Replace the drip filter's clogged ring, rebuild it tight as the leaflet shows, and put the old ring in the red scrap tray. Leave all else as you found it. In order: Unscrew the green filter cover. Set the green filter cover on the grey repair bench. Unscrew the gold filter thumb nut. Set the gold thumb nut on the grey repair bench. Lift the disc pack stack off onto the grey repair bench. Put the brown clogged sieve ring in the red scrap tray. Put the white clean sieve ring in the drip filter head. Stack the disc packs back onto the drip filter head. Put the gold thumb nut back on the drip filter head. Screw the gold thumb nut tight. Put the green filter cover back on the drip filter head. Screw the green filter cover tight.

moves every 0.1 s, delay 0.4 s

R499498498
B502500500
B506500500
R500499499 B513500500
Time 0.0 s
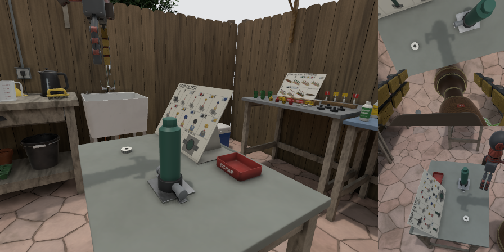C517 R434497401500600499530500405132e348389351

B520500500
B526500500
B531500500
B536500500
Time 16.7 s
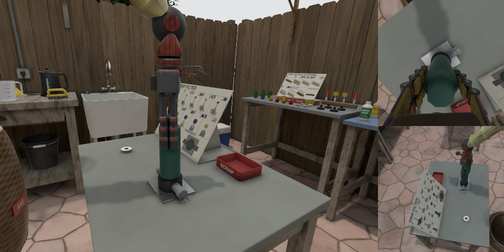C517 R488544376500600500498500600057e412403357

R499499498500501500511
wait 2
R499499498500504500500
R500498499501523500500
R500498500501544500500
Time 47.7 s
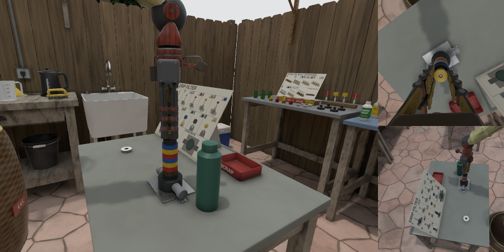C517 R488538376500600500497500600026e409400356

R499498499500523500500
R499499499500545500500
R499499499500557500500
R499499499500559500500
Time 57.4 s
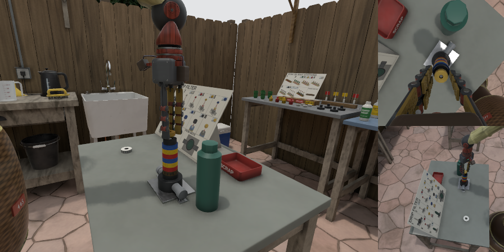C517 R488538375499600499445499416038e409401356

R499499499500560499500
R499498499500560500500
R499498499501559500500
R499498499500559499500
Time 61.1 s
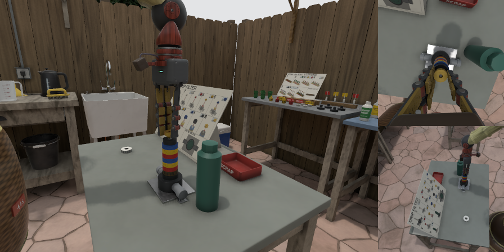C517 R487538375499600499576500435027e409400356

R499497499500441500500
R499497499500440500500
R499497499500440500500
R499497499500441500500
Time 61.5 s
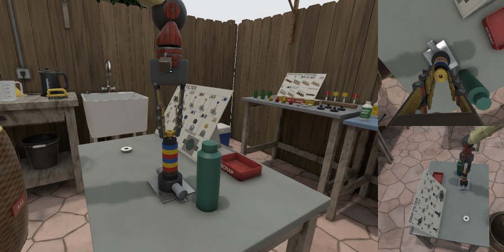C517 R488538375500600499597501523027e409400356

R499497499500441500500
R499497499500453500500
R499497499500475500500
Re509499501
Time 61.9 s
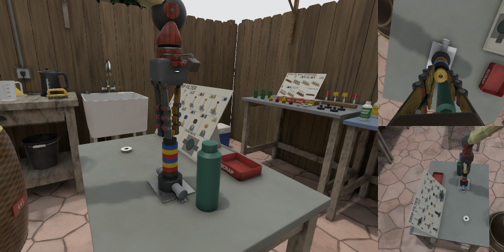C517 R488538376500600499557501582027e409400356

hold
hold
hold
hold
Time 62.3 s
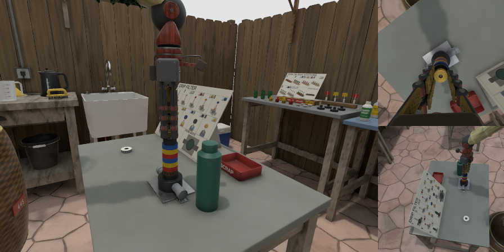C517 R487538376500600500498500600027e409400356

hold
hold
R499496498
hold
hold
R499496498500500500511
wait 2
R499496498500503500500
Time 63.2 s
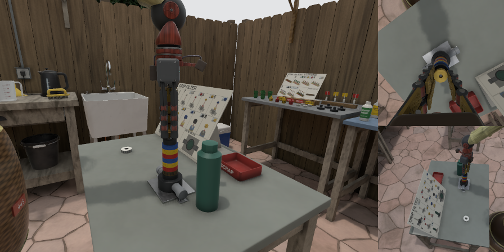C517 R487538376500600500497500600027e409399356

R499496499500521500500
R499496499500541500500
R499499499500552500500
R500500499500554500500
R500499499500554500500
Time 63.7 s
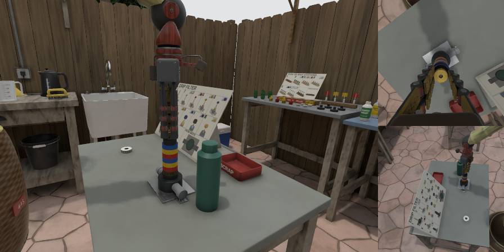C517 R487538376500600500498500600035e409399356

R499499499500554500500
R499498499500554500500
R499499499500554500500
R499498499501554500500
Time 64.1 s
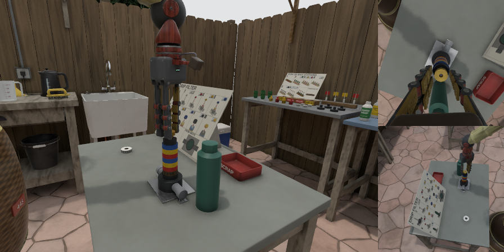C517 R488537375500600499559500581038e409399356

R499499499501554500500
R499498499500554500500
R499499499500554500500
R499499499500554500500
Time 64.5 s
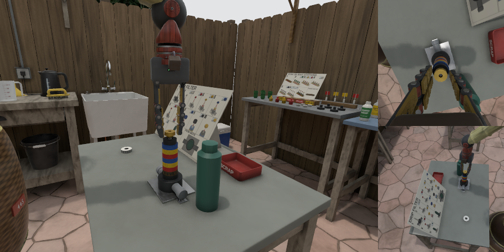C517 R488537375500600499598501518038e409399356

R499498499500554500500
R499498499500554500500
R499498499500550500500
R499499499500533500500
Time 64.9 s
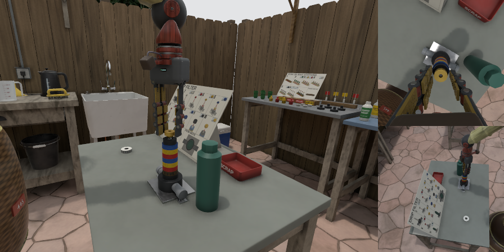C517 R487537376499600500584500445038e409400356

hold
hold
hold
hold
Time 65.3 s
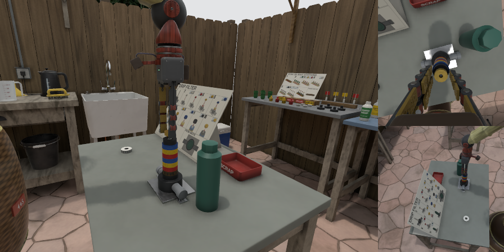C517 R487537376499600499524500403038e409400356

hold
hold
R499499499
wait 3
R500499499500501500462
Re506499501
hold
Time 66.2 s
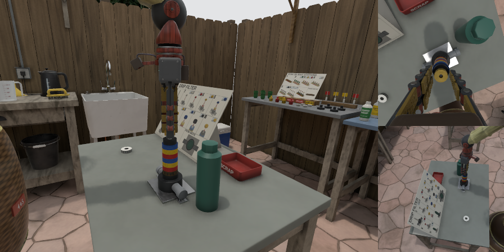C517 R487537376499600499513500401038e409400356

R499498499500496500500
R499497499500476500500
R499497499500455500500
R499497499500446500500
R498497499500446500500
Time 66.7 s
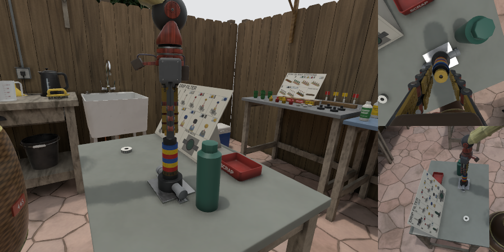C517 R488537376499600499512499401037e409399356

R499497498500446500500
R499496498500446500500
R499496498500447500500
R499496498500447500500
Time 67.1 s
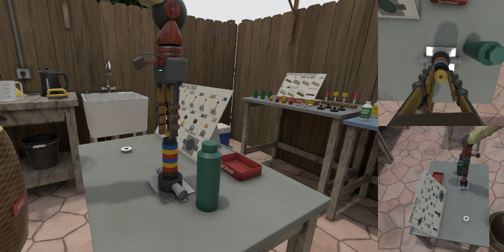C517 R488537376499600499566500425027e409399356

R499496498500447500500
R500496498500447500500
R500496498500447500500
R500495498500446500500
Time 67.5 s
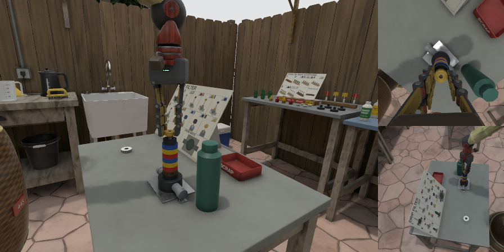C517 R487537376500600500600500490027e409399356

R500495498500446500500
R501495498499447500500
R500495498499447500500
R500498499500450500500
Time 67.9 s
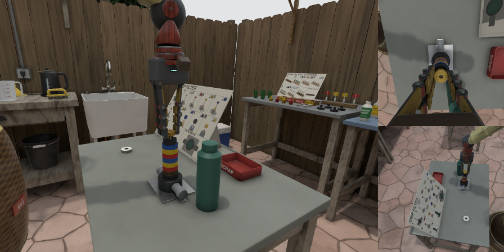C517 R487537376500600500580500561027e409399356

R500498499500467500500
hold
hold
hold
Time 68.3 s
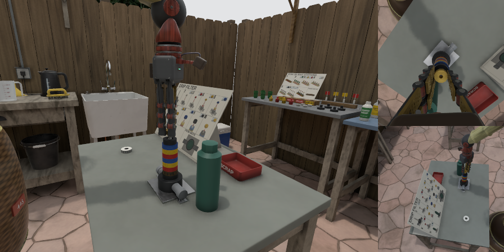C517 R487536376499600499517501599026e408399356

R500492499
R500486498501502499500
R497481494501510499500
R493481487500522500500
R487485478500538500500
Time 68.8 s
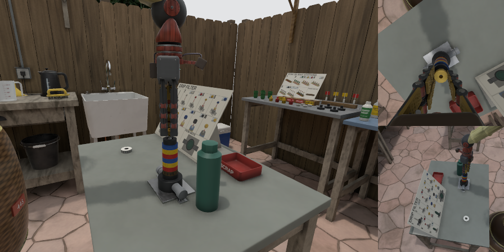C517 R487536376499600499497501600026e409399356

R482492470500549500500
R479504465500555500500
R478514464500556501500
R480524467500557501500
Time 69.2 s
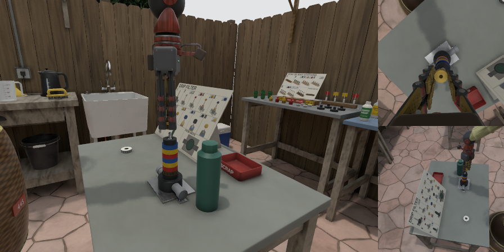C517 R486531373500600500511500599026e404396354

R483528471500557500500
R485534475499556500500
R487537479499556500500
R489539484500556500500
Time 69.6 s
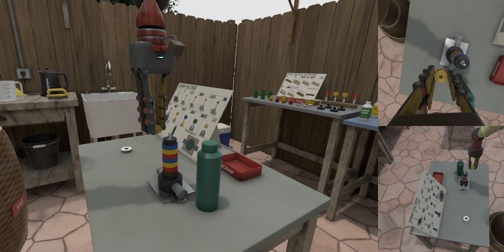C517 R479532361500600500575500566026e399394348

R492538488500557500500
R494536491500557500500
R496533494500557500500
R496530496500556499500
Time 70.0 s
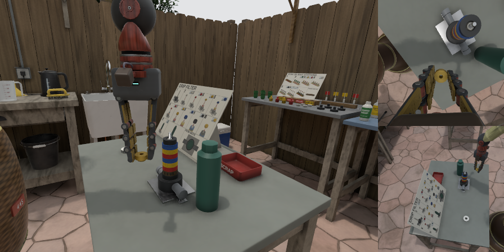C517 R473546350500600500600500493026e403397345

R497527498500554499500
R498523499500543499500
R499520499500529500500
R499516499500515500500
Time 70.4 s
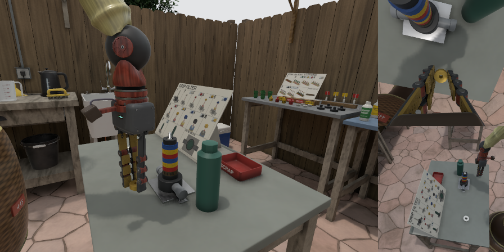C517 R471561346499600500564501423026e412404344

R499513500
R499509500
R498506500
R499502500
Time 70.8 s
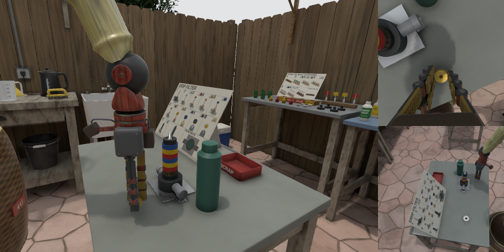C517 R470572346500600500508500400026e419411344

R499500500
hold
hold
hold
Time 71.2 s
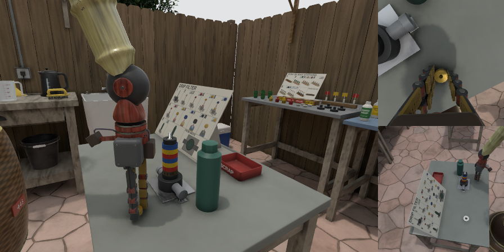C517 R470577346500600500504500400026e422414344

hold
hold
hold
R499499500500500500535
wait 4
R499496500
R499487500
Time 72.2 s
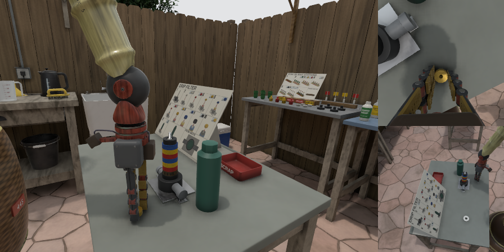C517 R470577346500600500504500400027e422414344

R500475501500499500500
R502459504500497500500
R504446509500496500500
R507438514500496500500
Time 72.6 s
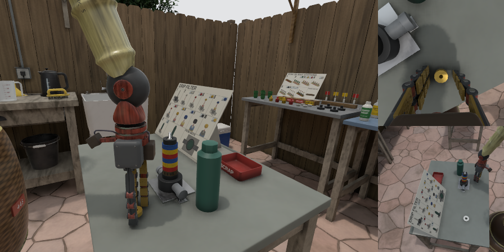C517 R470577346500600500504500400057e422414344

R509437518500497500500
R512438521500497501500
R514439524500496501500
R516440526500496501500
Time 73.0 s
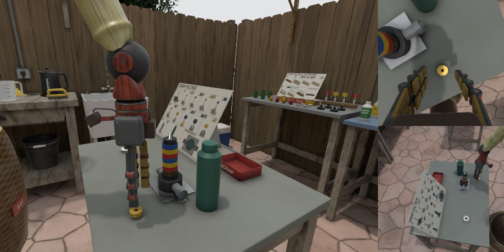C517 R471563347500600500507500400062e413405344

R517442529500496501500
R518450531501496500500
R519462532501496500500
R516486529501496501500
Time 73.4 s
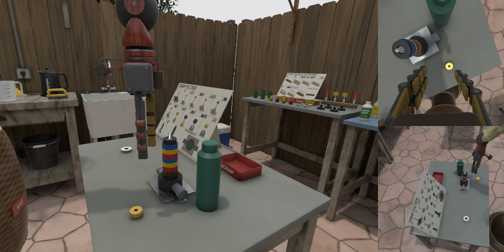C517 R476538356500600499512499401062e400395347

R514510524500496501500
R509536515500497500500
R505551508501497499500
R500558502501497500500
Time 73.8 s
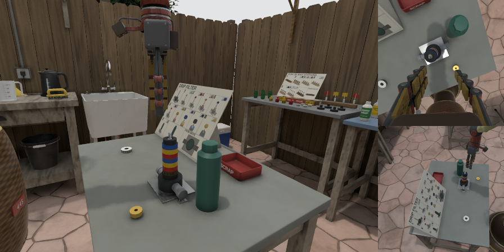C517 R483518368500600500518500402062e395391350

R499556500
R499550499500499499500
R498543498
R499535498
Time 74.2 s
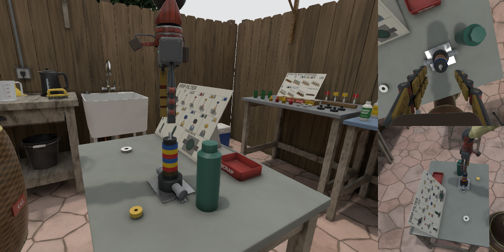C517 R487530376499600499522499403062e405397355

R499528498
R499520499
R498514499
R499506499
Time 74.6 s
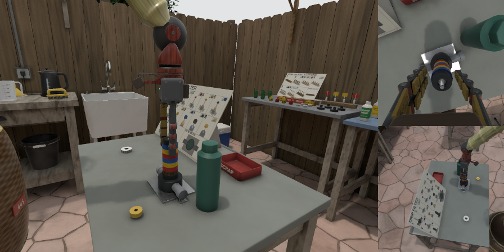C517 R488551376499600499524499403062e415406358

hold
hold
R499499499
hold
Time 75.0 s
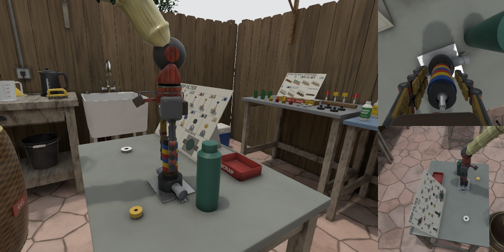C517 R487561376500600499524499403062e420411359

hold
R499498499501500500460
R499498499501500500460
R499498499500500500460
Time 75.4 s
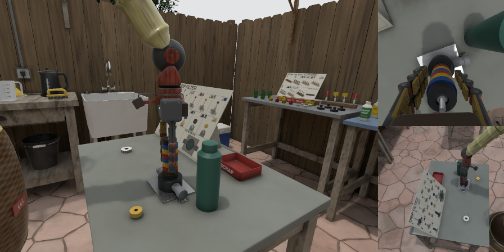C517 R487561376500600499524499403062e421411359

hold
R499498499500500500460
R499499499500500500460
R499499499500500500460
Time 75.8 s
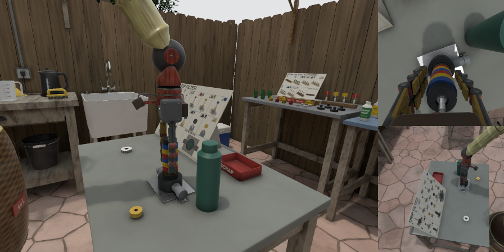C517 R487561376500600500524500403062e421411359

R499499499500500500490
R499499499500500500490
R499499499500500500490
R499498499
